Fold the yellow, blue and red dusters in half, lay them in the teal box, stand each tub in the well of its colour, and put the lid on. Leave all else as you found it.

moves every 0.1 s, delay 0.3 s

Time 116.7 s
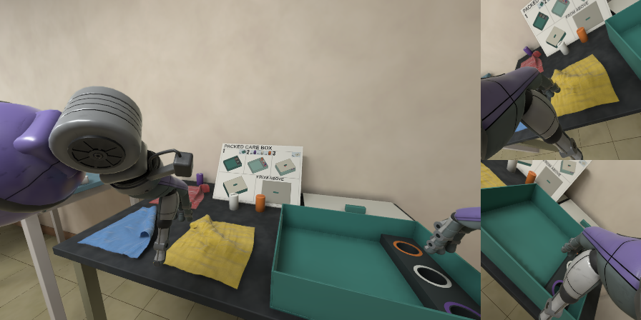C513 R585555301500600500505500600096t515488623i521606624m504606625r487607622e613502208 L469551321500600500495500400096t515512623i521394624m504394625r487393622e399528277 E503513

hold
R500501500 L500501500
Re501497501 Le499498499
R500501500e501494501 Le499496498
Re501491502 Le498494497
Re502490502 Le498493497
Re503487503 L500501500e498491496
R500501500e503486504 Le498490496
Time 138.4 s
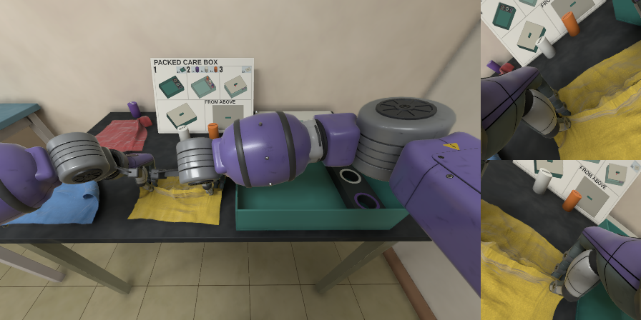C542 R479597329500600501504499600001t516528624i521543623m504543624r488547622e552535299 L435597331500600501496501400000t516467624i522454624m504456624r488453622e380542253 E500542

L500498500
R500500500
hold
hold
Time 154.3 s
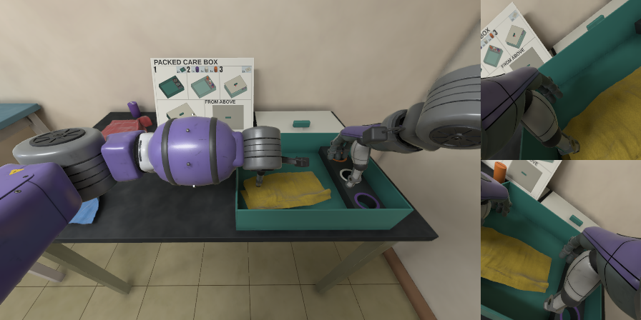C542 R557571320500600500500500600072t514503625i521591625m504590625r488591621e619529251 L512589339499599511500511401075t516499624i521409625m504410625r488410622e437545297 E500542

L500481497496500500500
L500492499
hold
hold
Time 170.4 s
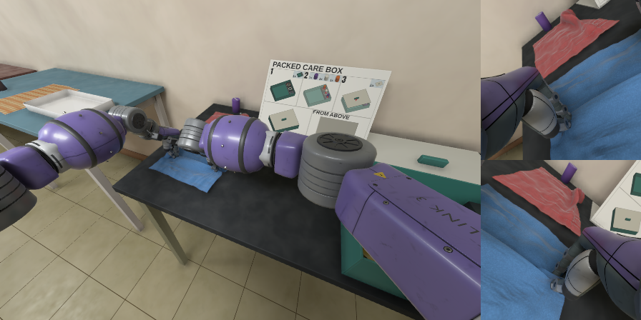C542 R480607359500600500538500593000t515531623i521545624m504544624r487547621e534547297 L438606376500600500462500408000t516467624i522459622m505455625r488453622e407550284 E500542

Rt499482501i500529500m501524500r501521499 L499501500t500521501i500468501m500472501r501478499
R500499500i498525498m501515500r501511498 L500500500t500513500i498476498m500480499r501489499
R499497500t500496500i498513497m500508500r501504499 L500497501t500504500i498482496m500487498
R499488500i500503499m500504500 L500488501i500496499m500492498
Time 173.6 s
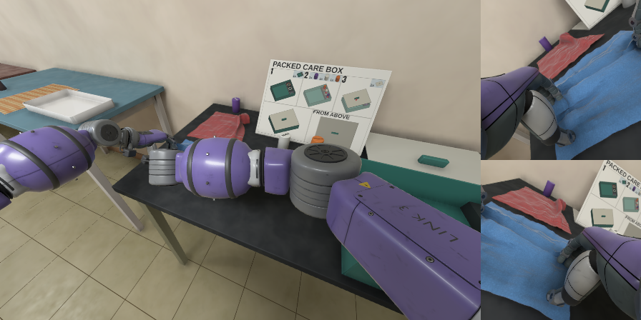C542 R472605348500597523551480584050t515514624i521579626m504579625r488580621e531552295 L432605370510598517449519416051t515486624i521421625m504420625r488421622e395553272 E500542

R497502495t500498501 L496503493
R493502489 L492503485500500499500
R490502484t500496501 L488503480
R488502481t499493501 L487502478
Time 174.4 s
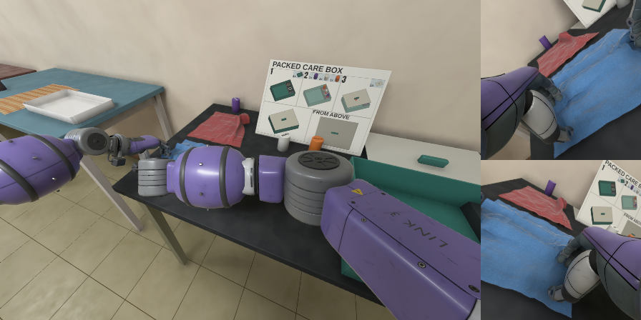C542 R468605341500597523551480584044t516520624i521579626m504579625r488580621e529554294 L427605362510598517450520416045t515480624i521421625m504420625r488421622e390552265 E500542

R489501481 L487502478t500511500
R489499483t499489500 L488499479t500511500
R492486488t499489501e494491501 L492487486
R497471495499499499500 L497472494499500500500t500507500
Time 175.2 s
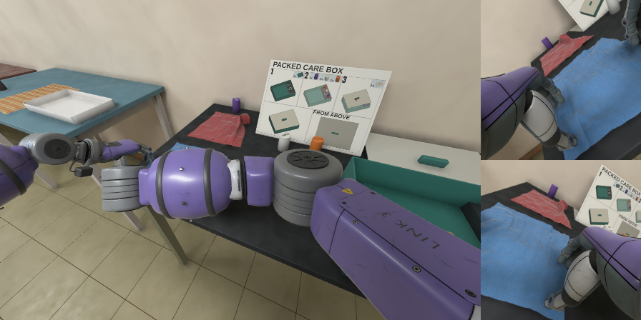C542 R461597330500598521549481585058t514506625i521579626m504579625r488580621e524553293 L420598349510598516450519416057t515492624i521421625m504420625r488421622e380546252 E500542

R503469503490497499500e504465503 L506469505493496504500
R502478502493498499500e502473501 L505478503495498503500t500499500
R501488502496499500500e502485500 L502488502497499502500
hold
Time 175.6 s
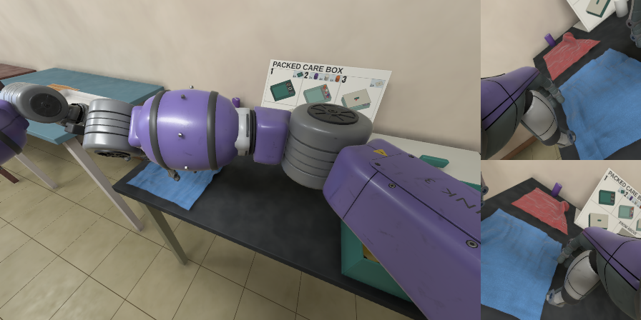C542 R463580331499600505545496589050t515514625i521579626m504579625r488580621e526536297 L422580351503600504454505411051t515487624i521421625m504420625r488421622e382540258 E500542

hold
hold
hold
hold
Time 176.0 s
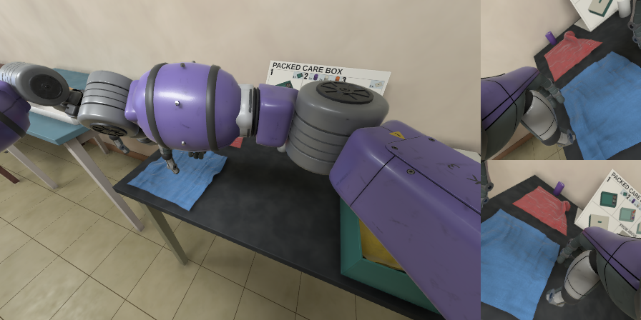C542 R463576332500600500544500590050t515514625i521579626m504579625r488580621e527529297 L423576351500600500456500410051t515486624i521421625m504420625r488421622e384538262 E500542

R502508506 L502508505
R505518513500499500500 L504518512500499500500
R508528521 L506529519500498500500
R509535525500498500500 L508535523500498500500
R509539526 L508538524500498500500
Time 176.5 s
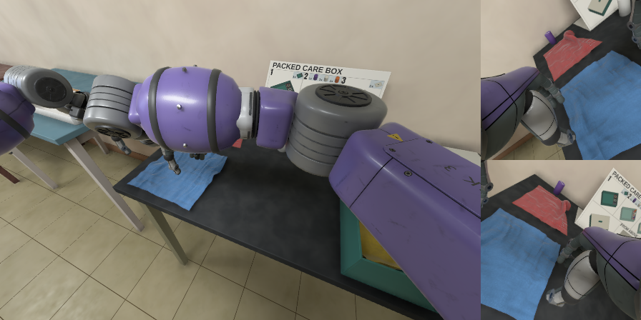C542 R464578333500600500544500590050t515514625i521579626m504579625r488580621e527530297 L424578353500600500456500410051t515486624i521421625m504420625r488421622e385539263 E500542

R509540525501498500500 L508540522501498500500
R507538518e501525498 L505538516501498500500
R504534510 L503534509e509511508
R501527504 L501526504
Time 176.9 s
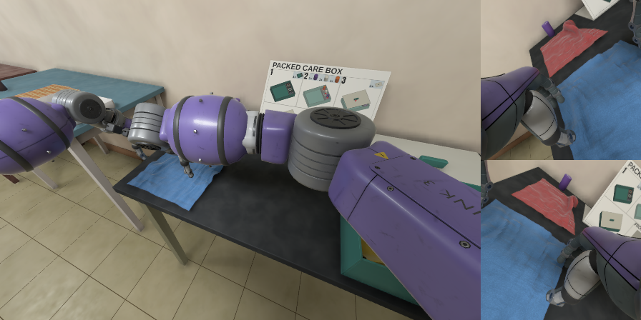C542 R468593344500600499542500591050t515514625i521579626m504579625r488580621e529538297 L427593362501600499458500409051t515486624i521421625m504420625r488421622e391544270 E500542

R500517501e497514497 L500516502
R500511499e498512498 L500511500
L500504500
Lt500499500
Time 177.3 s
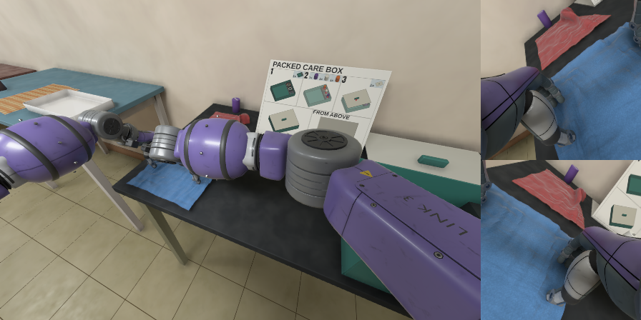C542 R469606348500600500541500591050t515514625i521579626m504579625r488580621e528546296 L428606366501600500460500409051t515486624i521421625m504420625r488421622e395549273 E500542

hold
Rt500502500i500497500m500497500r500497500 Lt500497500i500503500m500502500r500503500
R501502501499500500500t500505500i500495500m500495500r500495500 L500502501499500500500t500495500i500505500m500505500r500505500
R503502503i500494500r500495500 L500503503i500505500r500506500
R504503503i500494500m500495500r500495500 L499503504499500501500t500495500i500505500r500506500
R504503503t500505499i500494499m500495500r500495500 L499503504t500495500i500505500m500504500r500506500
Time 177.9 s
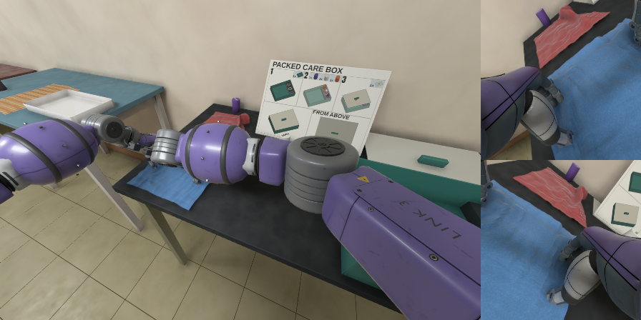C542 R469607348500600500541500591049t515514625i521578626m504579625r488579622e528548295 L428607366500600501460501409051t515486624i521421625m504421625r488421622e396550274 E500542

R503503503i500494499m500495500r500495500 L499503504t500495500i500505500m500504500r500506500
R503503504t499506500i499494500m500495500r500495500 L499503504t500495500i499505500m500504501r500506500
R503502504m500496500r500495500 L499504504t500495500i499505500m500504501r500506500
R503503504t500506500i500496500m500496500r500495500 L500504504t500494500i499505500m500504500r500506500
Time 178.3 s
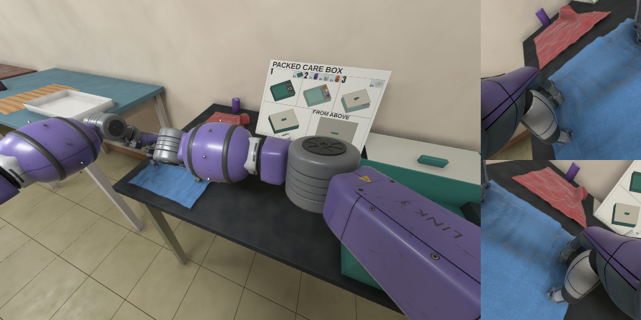C542 R470607348500600500541500591042t516517625i522574626m504573625r488573622e529548296 L428607367500600500459500409043t515483624i521427625m504425625r488428622e397550275 E500542

R503503504t500507499i500494500m500495500r500495500 L500503503t500493500i500505500m500505500r500506500
R503503505t500504499r500495500 L500503504t500498499i500505500m500505500r500506500
R503503505i500494500m500496500r500495500 L500504504i500506500m500505500r500506499
R502503504i500495500m500496500r500495500 L500504504i500505500m500505500r500506499
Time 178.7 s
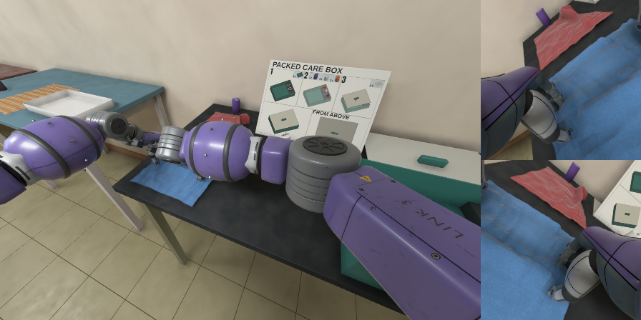C542 R471607350499600500540501591034t515518625i521567625m504567625r488566622e529548296 L429607369500600500459500409034t515481625i521433625m504432625r488437622e399550277 E500542

R503503504i500495500m500496500r500495500 L500503503i500505500m500504500r500506500
R502503504i500495500m500496500r500495500 L500503503499500500500i500505500m500504500
R502503504i500495500m500496500r500495500 L500503504i500505500m500504500r500505500
R502503504i500495500m500496500r500495500 L501504504i500505500m500504500r500506500
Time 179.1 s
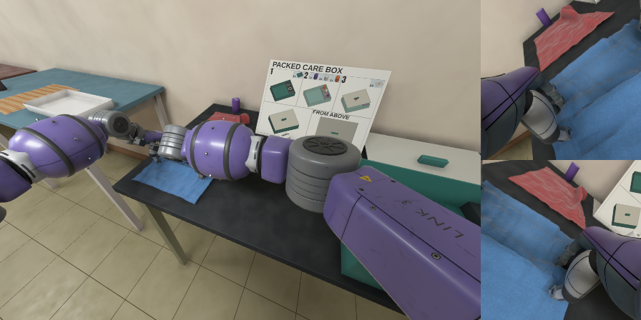C542 R471607352500600500541500591024t515521624i521560625m504561625r488560622e529548296 L429607371500600500459500409027t515481624i521440625m504438625r488444621e400550278 E500542

R502503504i500495500m500496500r500495500 L501503504i500505500m500504500
R502502504i500496500m500496501r500495500 L500503503i500505500m500504501
R502503503i500496499m500496500r500495500 L500503502i500505499m499504500
Ri500497499m500496500 L500503502m499504500
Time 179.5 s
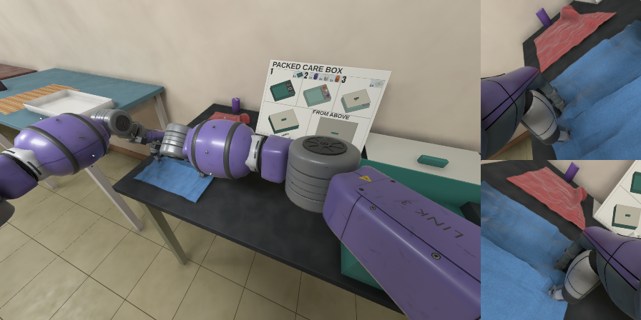C542 R472607353500600500541501591020t515520624i521553625m504556625r488553622e529548296 L430607372500600499459500409021t515481624i521447625m504444625r487451622e402551280 E500542

Rm500496500 L500504501m500505500
R501503501m500496500
R501503501t500510499m500500499 Lt501490499i500502499m500500499
Rt501518497i499496498m500498498 Lt501482498i499505498m500502499
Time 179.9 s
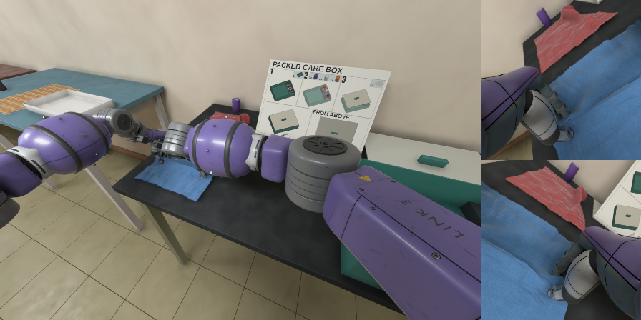C542 R472607354500600499541501591015t515519624i521548625m504551625r488547622e529548296 L430607373500600499459499409016t515481624i521453625m504449625r488454622e403551280 E500542

Rt502525495i499492497m500496498 Lt502478496i499508497m500504498
Rt502523494i499491496 Lt502479495m501506498
Rt501517495m500496499 Lt501481495m501506498
Rt501518495i498492496m500495499
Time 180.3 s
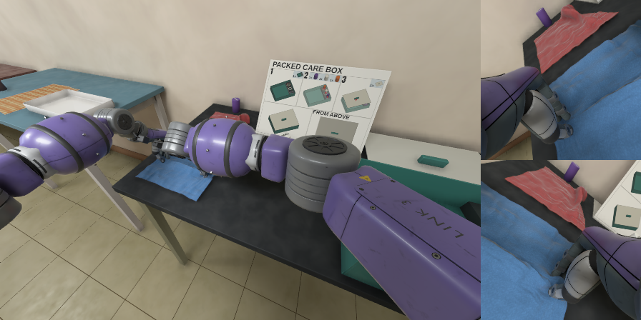C542 R473607354500600499541501591009t515523624i521546624m504549624r488547622e529548296 L430607373500600499459499409007t515476624i521458622m504451624r488454622e403551281 E500542

Rm500494498 Lm500504499
Rt501518495 Lt502485495
Rm501495498
Rt502518494
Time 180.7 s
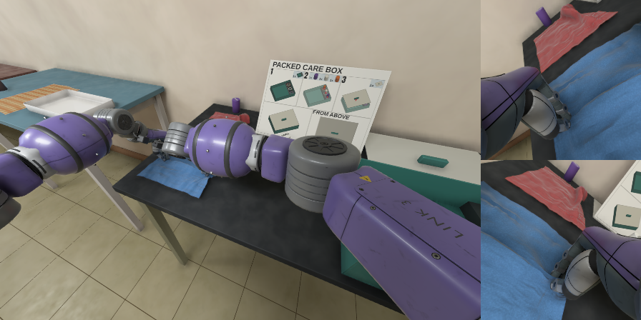C542 R473607354500600499541501591000t516531624i522545624m504547624r488547622e529548296 L430607373500600499460499409000t515467623i522459622m505455624r488454622e403551281 E500542

Ri500490496
hold
hold
Rt501519494
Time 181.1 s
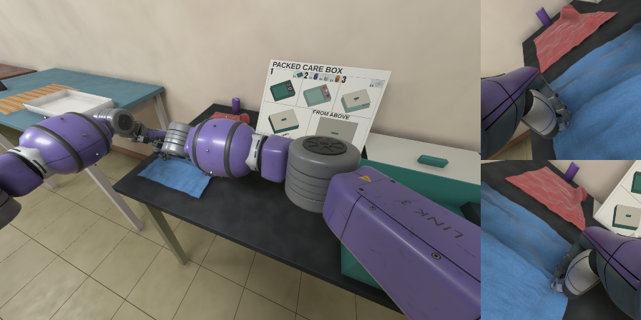C542 R473607354500600499541501591000t515531624i520546624m503546625r488547622e529548296 L430607373500600499460499409000t514465622i522458623m504456624r488454622e403551281 E500542

R501502501i497492496 L499502501
R501501501
L500501500
R500500501i498491496 L500500500
R499494500 L500495499
R497485500 L501485497
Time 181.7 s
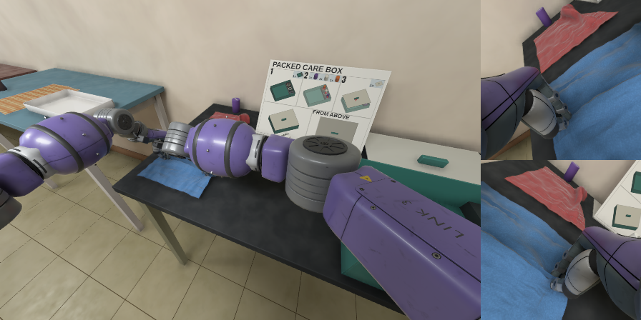C542 R473607354500600499541501591000t516532624i522546624m504546625r488547622e529548296 L430607373500600499460499409000t514464622i522458623m504456624r488454622e403551281 E500542

R496479499t501519494 L501478495
R495478498501499500500 L502478494501500500500
R496483498 L501483496
R498491500
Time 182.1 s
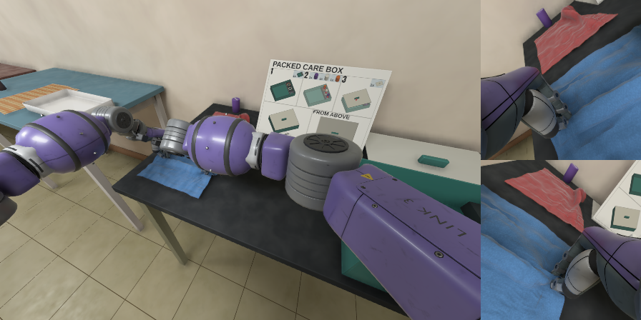C542 R472605354500600499541501591000t516532624i522545624m504546625r488547622e529547295 L430605372500600499460499409000t514463622i523457623m504457624r488454622e402549279 E500542

Li497502499m500498499r500496500
hold
R500500500 L500500500i498504498
Lt502494499i499503498m500499500
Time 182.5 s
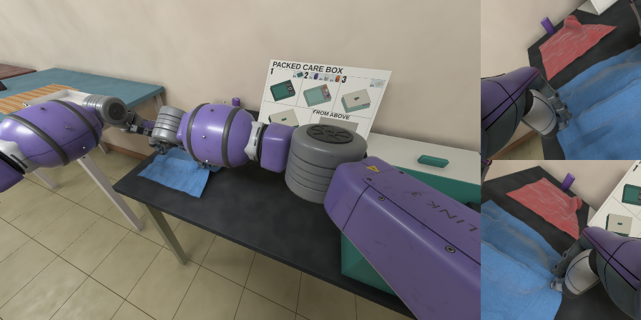C542 R471597354500600500540500592000t516532624i523545624m504546625r488547622e529543296 L431597371500600500460500409000t514463622i523457623m504457624r488454622e399547278 E500542

L500501500t502498500i500498500m500496501r500496500
L499503500500500501500t501508501i501485502m500484502r500489500
L498504500t501517502i502476502m499473504r500478500
L498504500501500501500t500518502i501477501m500482500r500483500
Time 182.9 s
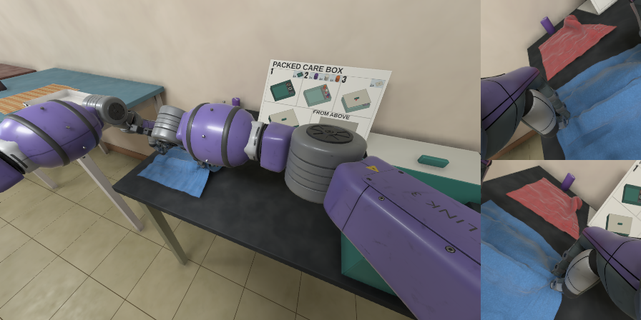C542 R471597354500600500540500592000t516532624i523545624m504546625r488547622e529543296 L431597371500600500460500409000t514462622i521454624m504454623r488450622e399547278 E500542

L499504499t500512501i500484500m500488499
L498504499500500501500i499493500r500494500
L498503500500500501500i499498500r500496500
L499503500500500501500
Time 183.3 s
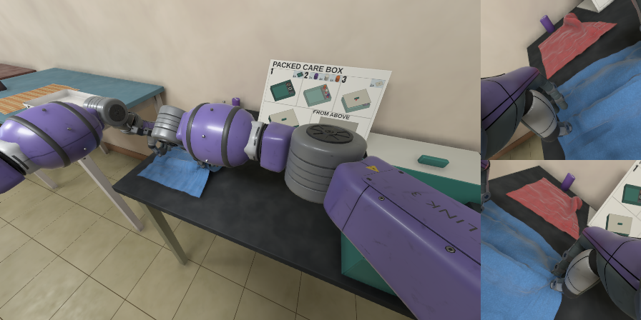C542 R471597354500600500540500592000t516532624i523545624m504546625r488547622e529543296 L431599371499600500460500409030t515476624i522432626m504430626r487431622e399547278 E500542

L499504500500500501500
L499504500500500501500
L499504500t500499500
L499504500501500501500
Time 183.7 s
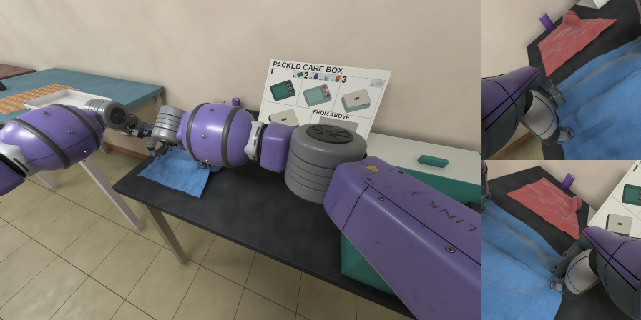C542 R471597354500600500540500592000t516532624i523545624m504546625r488547622e529543296 L430600370497600501460499409041t515481624i521426626m504426625r487425622e399548278 E500542

L499505500
L499507499500500501500
L499508500
L499509500
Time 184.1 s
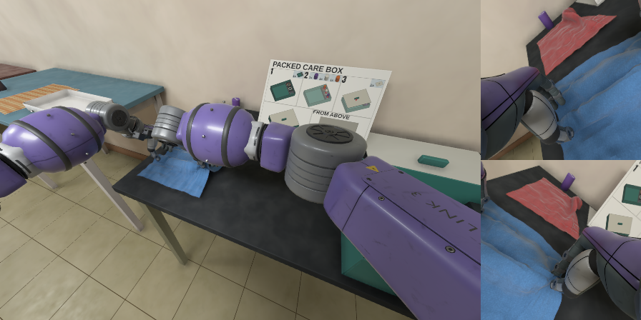C542 R471597354500600500540500592000t516532624i523545624m504546625r488547622e529543296 L429602371496600501460499409040t515481624i521426626m504426625r487425622e399549278 E500542

L500508500
L500508500
L500506500
hold
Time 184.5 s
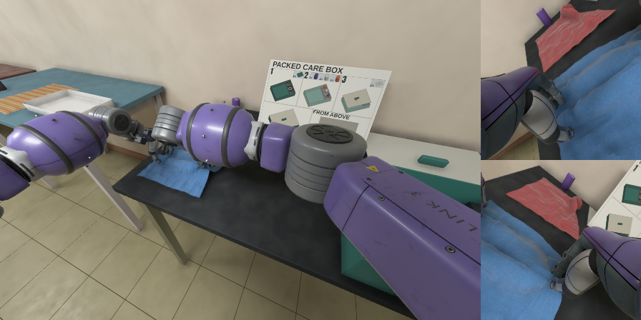C542 R471597354500600500540500592000t516532624i523545624m504546625r488547622e529543296 L429605370495600501460499409040t515480624i521426626m504426625r487425622e400550278 E500542

hold
Lt500497500i500504500m500503500r500504500
L500503500t500496500i500505500m500505500r500506500
Lt500496500i500505500
L500503500t500496500i500506499m500505500r500506500
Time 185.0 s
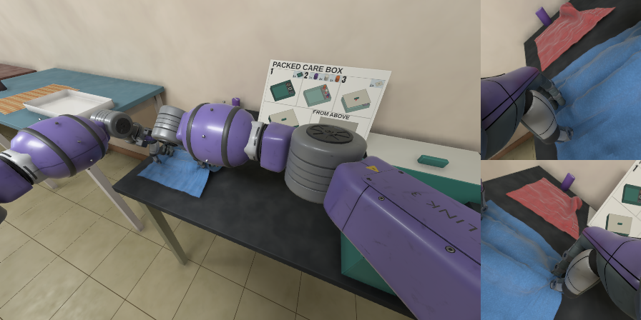C542 R471597354500600500540500592000t516532624i523545624m504546625r488547622e529543296 L429607371496600502459500409039t515480624i521426625m504426625r487425622e400551278 E500542

L500504501i500506499m500505500r500506500
Lt500497500m500505500r500506500
L500504500t500496500i500501500m500505500r500506500
L500504500m500505500r500506500
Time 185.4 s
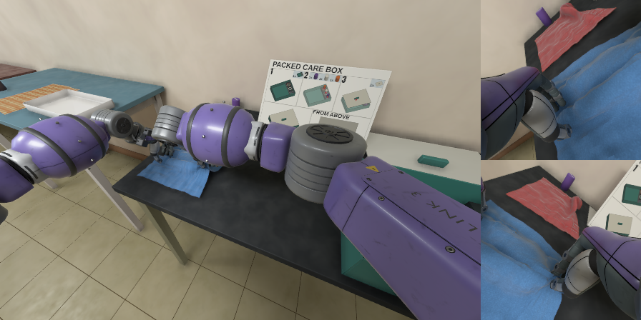C542 R471597354500600500540500592000t516532624i523545624m504546625r488547622e529543296 L429607371496600502460500409031t515476624i521429626m504431625r487432622e400551278 E500542

L500505500t500496500i500499500m500505500r500506500
L500505501t500495500m500505500r500506500
L501505501m500505500r500506500
L501504502t500498499m500505500r500506500
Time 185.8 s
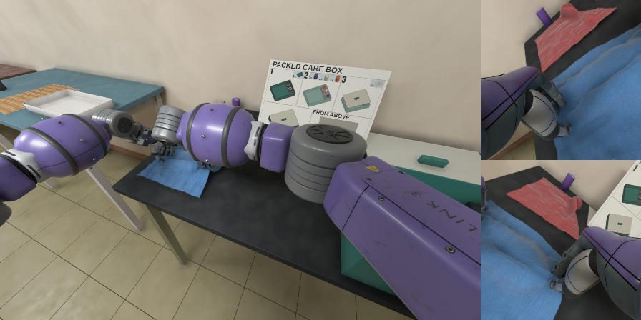C542 R471597354500600500540500592000t516532624i523545624m504546625r488547622e529543296 L429607372496600502460500409024t515473624i521431625m504438625r487440622e401551279 E500542

Lt501498499m500505500r500506499
L501505502m500505500r500506499
L501504502m500505500
Lm500505500r500502500
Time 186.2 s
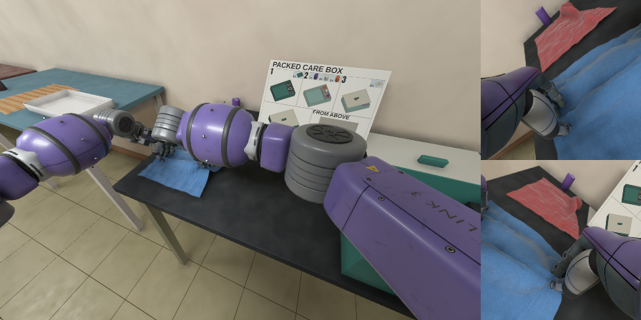C542 R471597354500600500540500592000t516532624i523545624m504546625r488547622e529543296 L430607372495600501460499408021t514474625i521431625m504444625r487447622e402551279 E500542

Li500498501r500499500
Lt501489498i500503500m500502499r500492500
Lt502482496i500507499m501504498r500493500
Lt502479494i500510498m501505497r500496500
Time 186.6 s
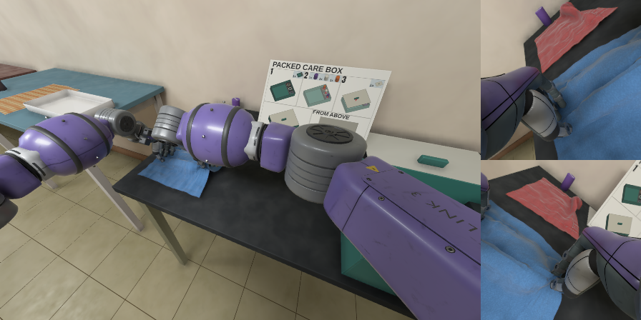C542 R471597354500600500540500592000t516532624i523545624m504546625r488547622e528543296 L430607373495600501460499409019t515475624i521432625m504449626r487453621e402551280 E500542

Lm500505497
Li500509497m500504498r500502500
Li500507498m500504499
Lt499498500r500502500
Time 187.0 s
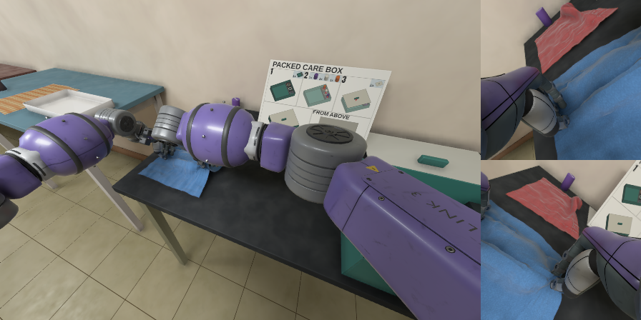C542 R471597354500600500540500592000t516532624i523545624m504546625r488547622e529543296 L430607373496600502460500409005t516462622i521433625m504453624r487446621e402551280 E500542

Lt498511505i500494502m500498502r500503500
Lt498509505r500504500
Lt498506504i500494502r500504500
Lt498501502
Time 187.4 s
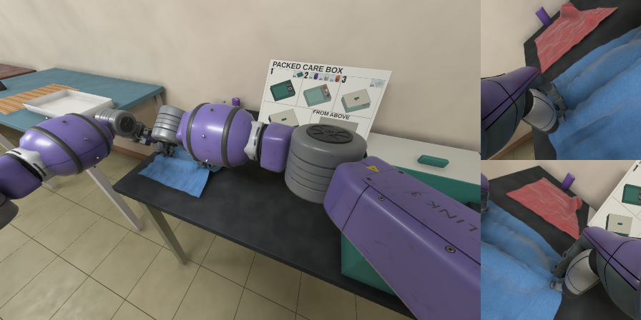C542 R471597354500600500540500592000t516532624i523545624m504546625r488547622e529543296 L430607373496600502460500409000t517452619i521440623m504456623r487448621e402551279 E500542

L500501501500500500500t499501501i500497501m500496501r500499500
Lt498512501i500499502m500480501r500485500
Lt498521501i500493502m500471502r499480501
L500498499t498524499i500490501m500482499r500486500
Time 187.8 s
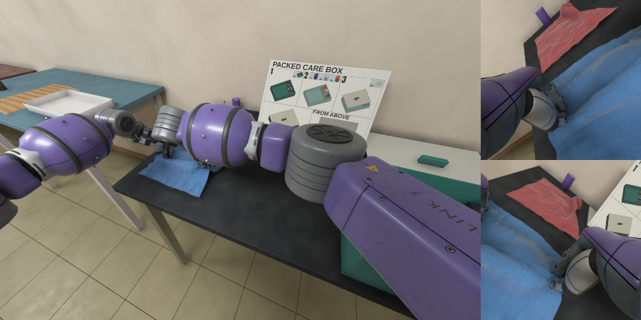C542 R471597354500600500540500592000t516532624i523545624m504546625r488547622e529543296 L430607373496600502460500409000t516458624i521438624m504455624r487452621e402551280 E500542

L499491498t499520499i500488501m500488499r501490500
L497488495502500498500t500514499m500498499
L495488490505500495500t501499501i501500500m500501501
L493493485506500493500t501493501i500503499
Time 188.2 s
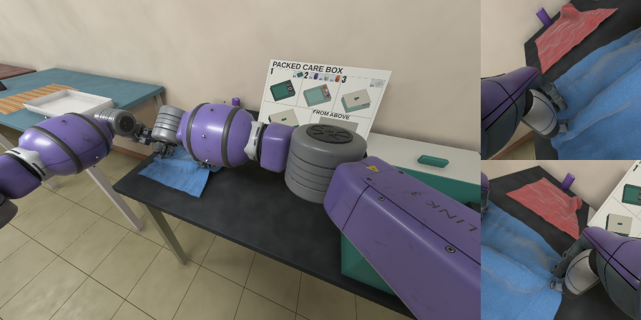C542 R471597354500600500540500592000t516532624i523545624m504546625r488547622e529543296 L430606373496600502460500409026t514473624i521434626m504430626r487435622e402551279 E500542

L492495482507501492500t501492501
L493500484507501493500t500495500i500501500m500501500
L494506487506500494500
L497511492504500496500
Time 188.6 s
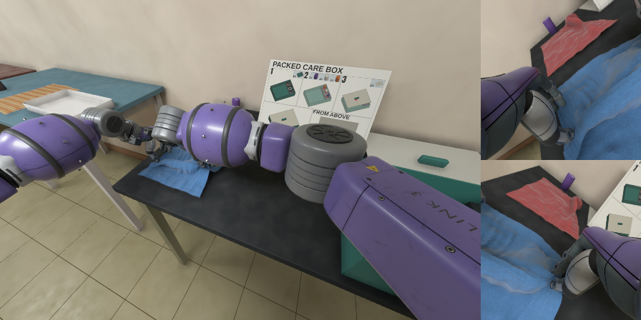C542 R471597354500600500540500592000t516532624i523545624m504546625r488547622e529543296 L428602369501600507460507409037t515481624i521429626m504430625r488430622e396550273 E500542

L499514497
L500512499
hold
hold
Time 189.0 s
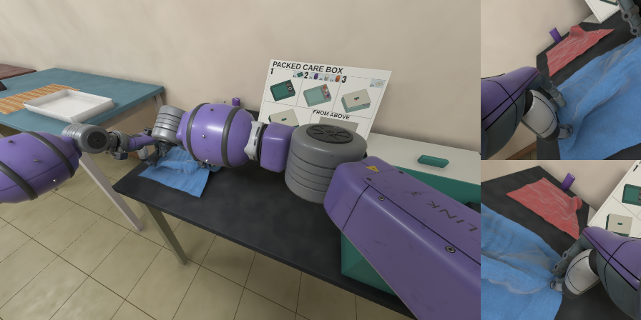C542 R471597354500600500540500592000t516532624i523545624m504546625r488547622e529543296 L426604364510598516460519410031t515476624i521430626m504430626r488430622e389552265 E500542

Lt500500501
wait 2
L499506499
L497506493
L493506485
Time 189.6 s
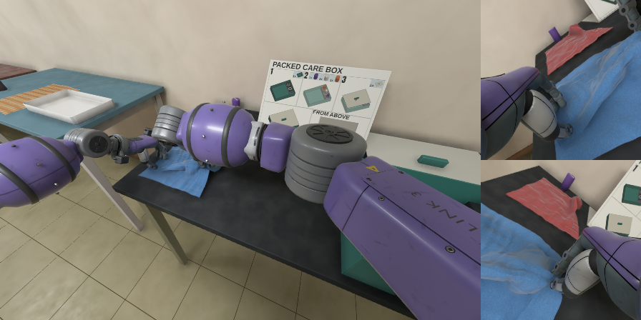C542 R471597354500600500540500592000t516532624i523545624m504546625r488547622e528543296 L426605364510598516460519410030t515475624i521430626m504430626r488430622e389553265 E500542

L491505480500500499500t500504501
L490504477t500508502
L489503476t500510502
L490501479t500512502
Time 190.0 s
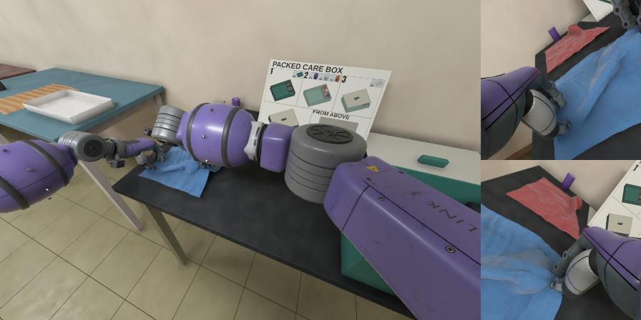C542 R471597354500600500540500592000t516532624i523545624m504546625r488547622e528543296 L425606360510598517460519410023t515469623i521430626m504430626r488430622e387553262 E500542

L494489490498500501500t499513502
L500478502496500502500t499513502e500489506
L508480520493500503500t499503500
L513491531489500505500t500496499
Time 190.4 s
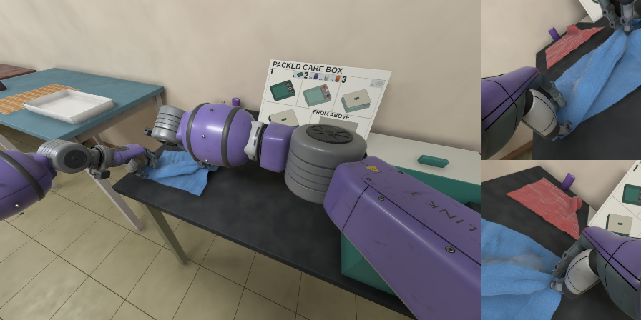C542 R471597354500600500540500592000t516532624i523545624m504546625r488547622e529543296 L421605351511598517461519410028t516473624i521430626m504430626r488430622e382550254 E500542

L513497531489500505500
L510498523492500505500t500496499
L505499512496500503500
Lt500499500
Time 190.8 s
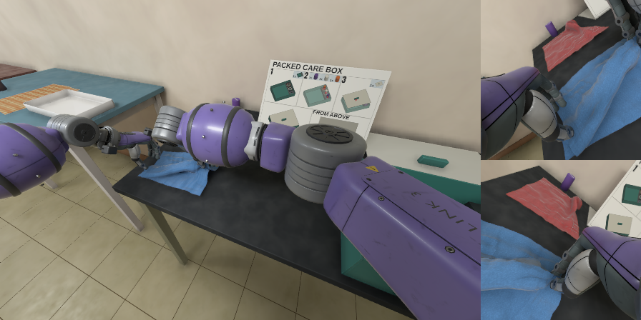C542 R471597354500600500540500592000t516532624i523545624m504546625r488547622e529543296 L424599360506600505460507409033t515478625i521430626m504430625r488430622e387549263 E500542

hold
hold
L502500504504500498500
L503501508508500496500
L503502511511500495500
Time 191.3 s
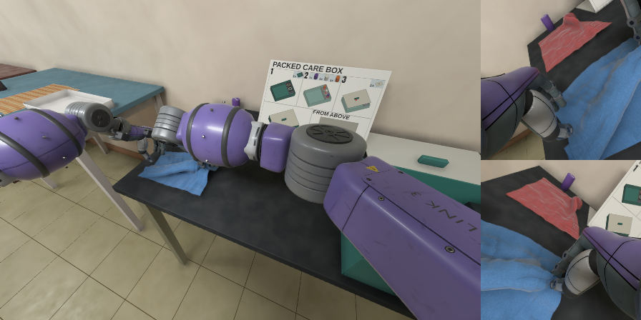C542 R471597354500600500540500592000t516532624i523545624m504546625r488547622e529543296 L426599364502600499460500409031t515476624i521430626m504430625r488430622e394549272 E500542

L504504512512500494500
L504508510511500495500
L503513508509500496500
L502514504
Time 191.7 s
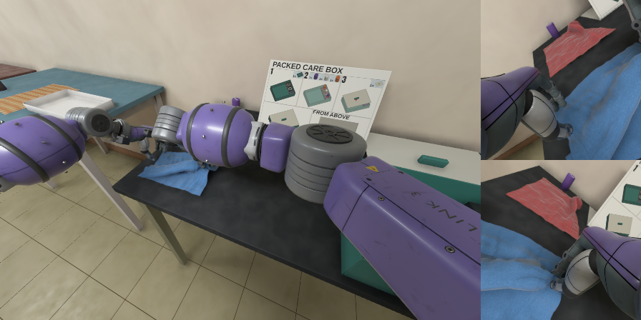C542 R471597354500600500540500592000t516532624i523545624m504546625r488547622e529543296 L427599367507599509460511409031t515476624i521430626m504430625r488430622e393551270 E500542

L501513501
L500508500
hold
hold
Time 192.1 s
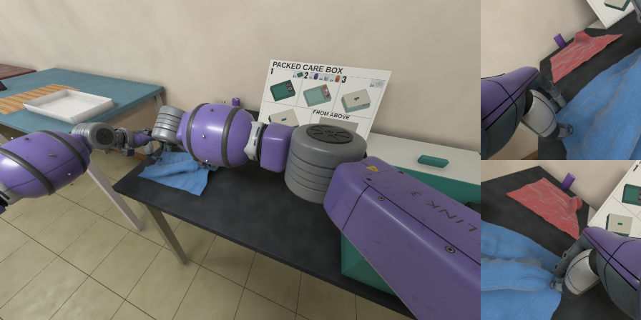C542 R471597354500600500540500592000t516532624i523545624m504546625r488547622e529543296 L429603371513597521461524411031t515476624i521430626m504430625r488430622e394555269 E500542

hold
L500501500
hold
L500501500
L500502501
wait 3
L504502507
L508502515
L511502520
